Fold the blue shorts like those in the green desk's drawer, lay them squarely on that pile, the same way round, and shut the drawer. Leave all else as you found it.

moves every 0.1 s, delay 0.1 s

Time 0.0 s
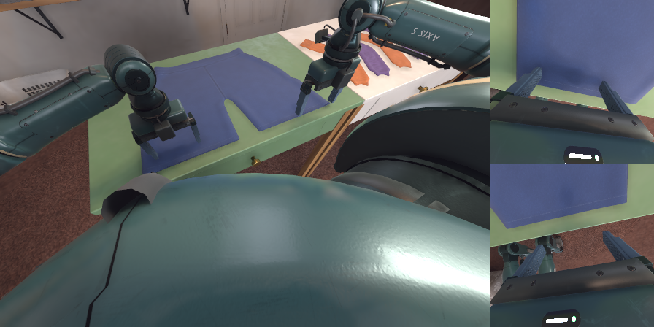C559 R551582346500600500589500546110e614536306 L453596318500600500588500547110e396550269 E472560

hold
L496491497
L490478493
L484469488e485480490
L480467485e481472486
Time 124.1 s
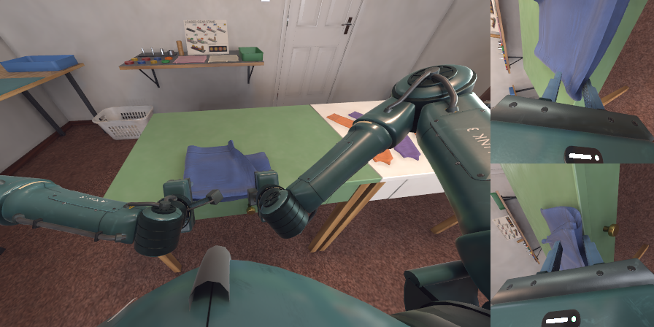C543 R510596330489562578509579439040e575527318 L461597323489562578509579439040e393549286 E491543

R501500495500500500505 L501500495500500500500
R501501493 L501502493
R501501493 L501502493500500500505
R501501493 L501502493
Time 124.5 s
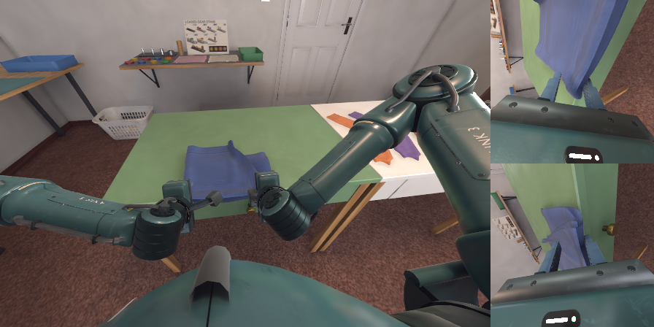C543 R510595328489562578509579439045e575528318 L461596321489561578509579439043e393549286 E491543

R501501493500500500505 L501501493
R501502493 L501501493
R501502493 L501501493
hold
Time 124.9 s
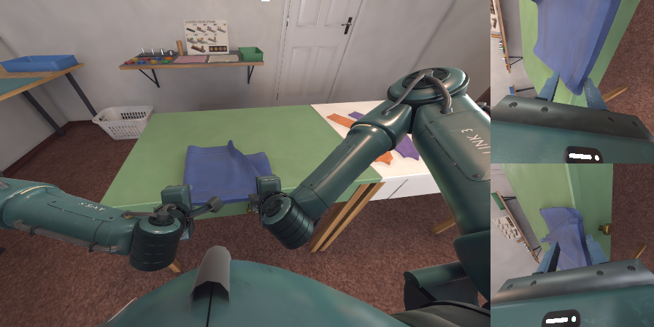C543 R511596325489561578509579439050e573529318 L461597318489561578509579439048e394551286 E491543

R500500498 L500500499500500500503
L500500500
hold
hold
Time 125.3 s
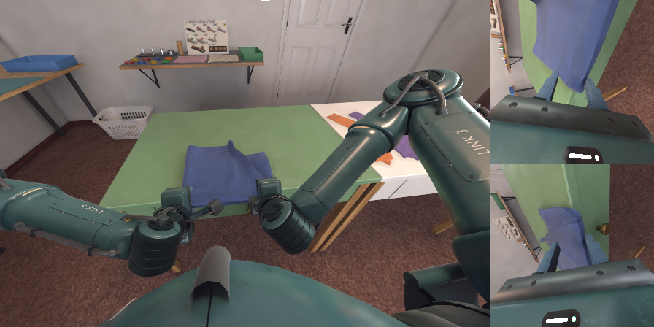C543 R511596324489562578509579439050e573529319 L462597317489561578509579439051e394551287 E491543

hold
B496500500
B483500500
B468500500
B457500500
B457500500
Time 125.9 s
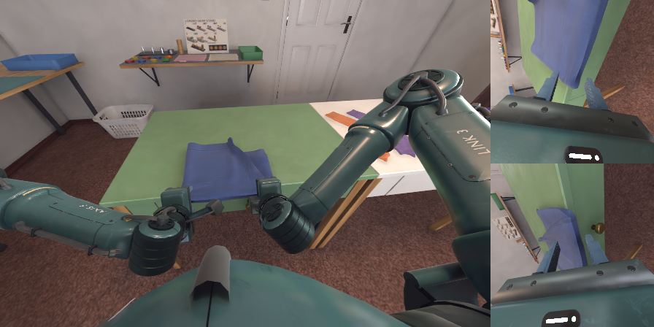C543 R511596324489562578509579439050e573529318 L462597317489561578509579439051e395551286 E491543

B467500500
B483500500
B492498500
B487494500
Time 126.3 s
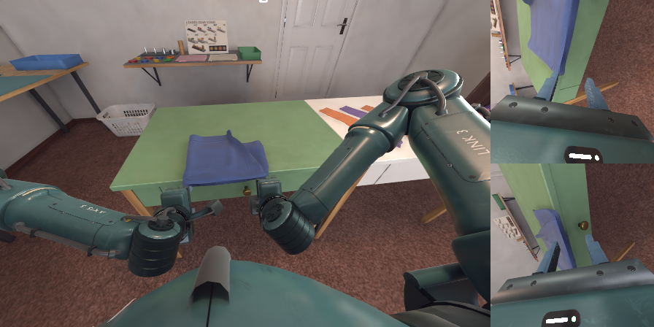C543 R511596324489561578509579439050e573529319 L462597317489561578509579440051e394551287 E491543

B474489500
B461484500
B452480500
B445478500
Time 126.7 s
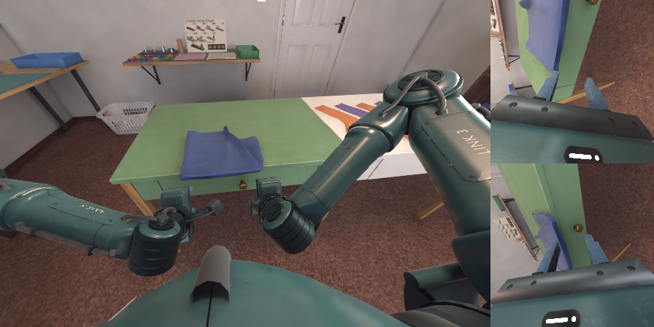C543 R511596324489562578509579439050e573529319 L462597317489561578509579439051e395551286 E491543

B440476500
B438475500
B439476500
B442477500
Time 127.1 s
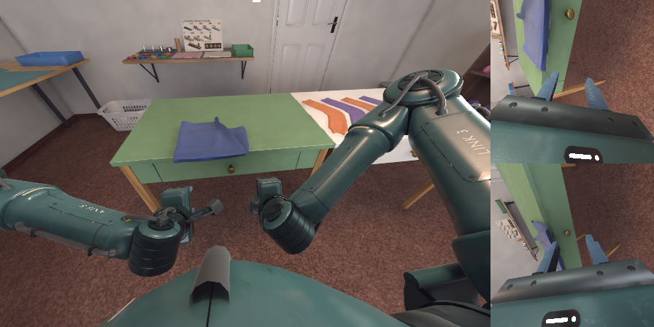C543 R511596324489562578509579439050e573529319 L462597317489561578509579439051e394551287 E491543

B448480500
B457483500
B467487500
B478491500
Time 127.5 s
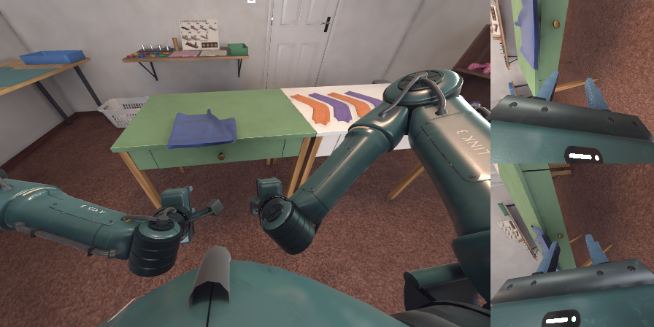C543 R511596324489561578509579439050e572529319 L462597317489561578509579439051e394551287 E491543

B489495500
hold
hold
hold
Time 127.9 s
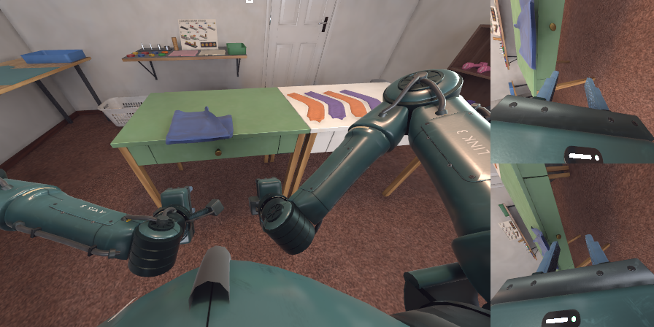C543 R511596324489562578509579439050e573529319 L462597317489561578509579439051e394551287 E491543

hold
hold
L501507511502500500500
L502514523504500501503
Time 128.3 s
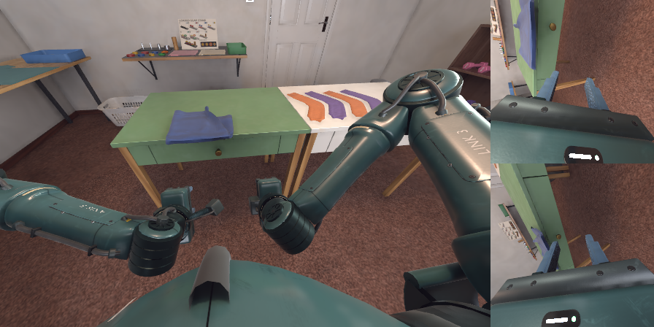C543 R511596324489562578509579439050e573529319 L462597317489561578509579440051e394551287 E491543

L503519531505500501500
L504518533506500501500
L505519536507500501500e510508506
L505520539507501501504e512506507
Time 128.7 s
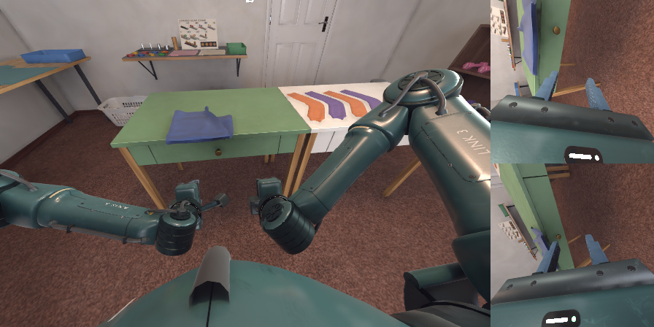C543 R511596324489562578509579439050e573529319 L463605331488555583508584446054e397555288 E491543

L505521542507501501500
L505520544508500501500
L505520545508500501500
L505518546507501501500e519510508
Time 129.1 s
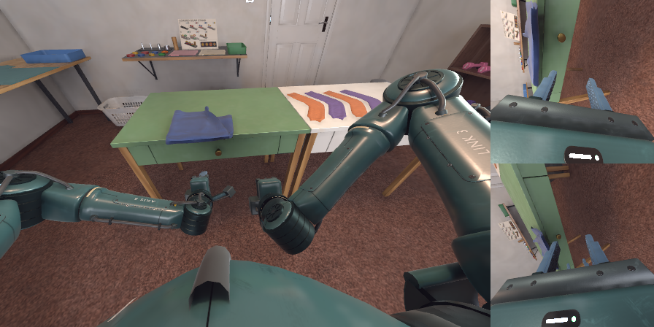C543 R511596324489562578509579439050e573529319 L465614349487545589506590456058e403559290 E491543

L505517546507501500500e522509509
L506516546507500500503
L505515545506500500500
L505513544505501501500
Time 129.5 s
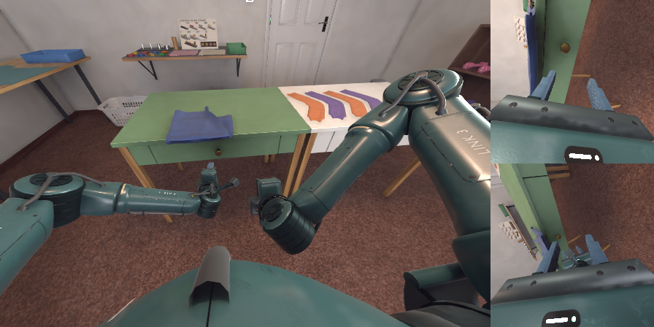C543 R511596324489562578509579439050e573529319 L467621368487535593505594465061e412563294 E491543

L505511541505501501500
L505510538505500500500e529509505
L504509535504500500500
L503507531504500500500
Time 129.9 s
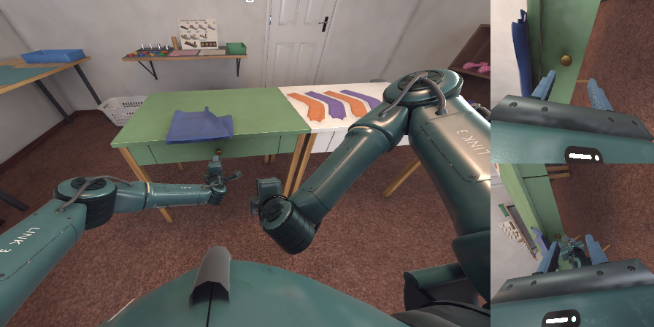C543 R511596324489562578509579439050e573529319 L469626385487528595504596472061e423569296 E491543

L502504518
hold
hold
L500500500
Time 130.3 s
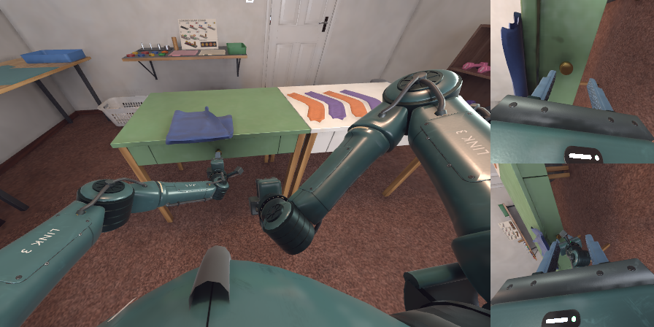C543 R511596324489562578509579439050e573530319 L469628391487526596503597474061e430571297 E491543

L500500501500500500497
L500500502
L499500504
L498501506
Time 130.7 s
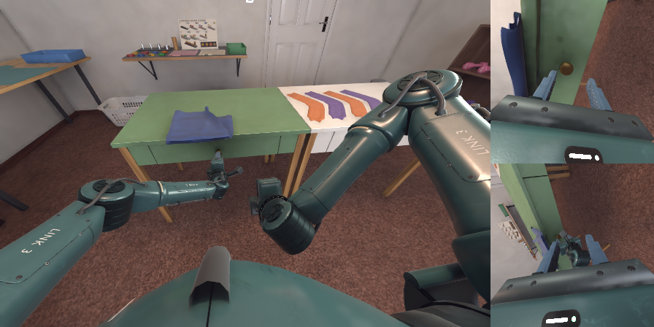C543 R511596324489562578509579439050e573529319 L469628392487526596503597474058e431571297 E491543

L498501506
L499500505500500500496
L499500506
L499500506
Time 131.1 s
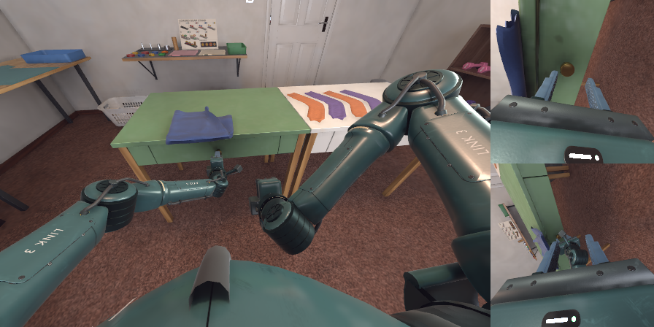C543 R511596324489562578509579439050e573529319 L469628394487526596503597475054e432572297 E491543

L499500505
L498500505
L499501506
L499501506
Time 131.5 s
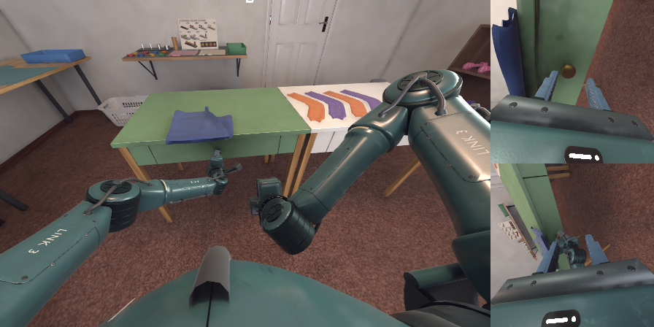C543 R511596324489562578509579439050e573529319 L468628397487526596503597474054e434572297 E491543

L499500506500500500497
L498500506
L498500505
L498500505
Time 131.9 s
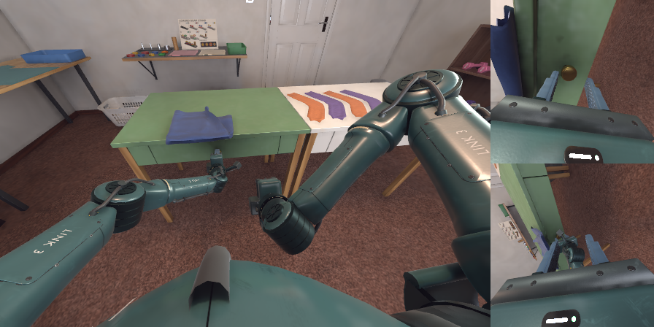C543 R511596324489562578509579439050e573529319 L467628399487526596503597474051e436573297 E491543

L499500506
L499500506
L499500506
L499500506500500500497
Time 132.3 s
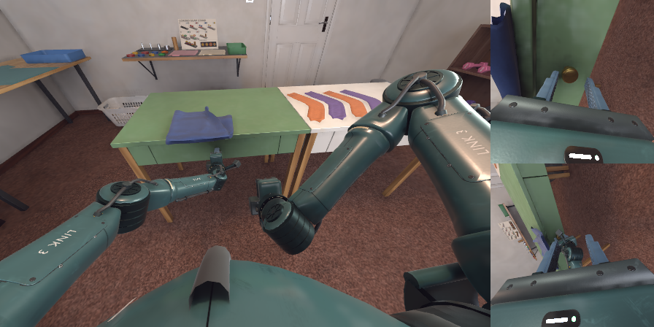C543 R511596324489562578509579439050e573529319 L467628402487526596503597474051e438573297 E491543

L499500506
L499500505
L498500505
L498500505
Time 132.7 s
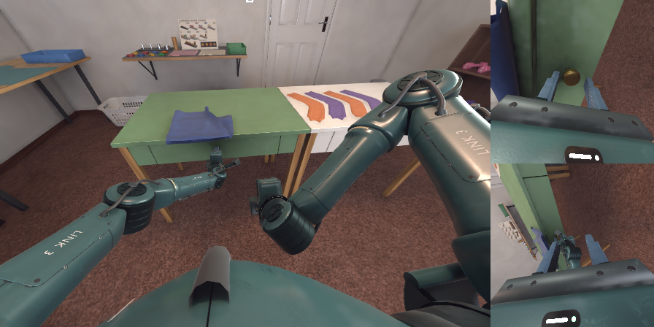C543 R511596324489562578509579439050e573529319 L466628404487526596503597474048e441574297 E491543

L498500506
hold
L500500502
hold
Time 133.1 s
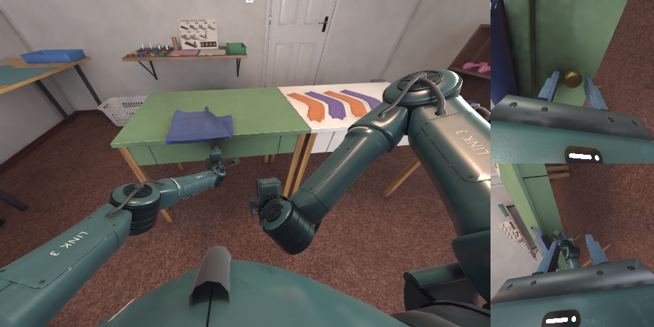C543 R511596324489562578509579439050e573529319 L466628406487526596503597474048e444574296 E491543

hold
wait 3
L499500501
hold
hold
